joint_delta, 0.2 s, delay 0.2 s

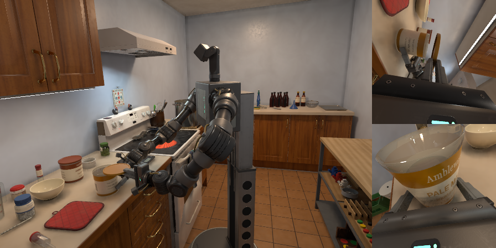R joints 44 -8 -58 50 -9 -14 -147, 676 183 947, 62 68 -39, 74 -67 0, 106. L joints 62 67 -116 99 45 14 -18, 563 332 1070, 74 -67 0, 0 0 100, 8. Torso joints 866. Base. Camera 425 1300 1495, -14 -96 -22, -99 16 -4

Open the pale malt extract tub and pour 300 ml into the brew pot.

R496501499501505506497491 L509393531442469436511492 B500500500
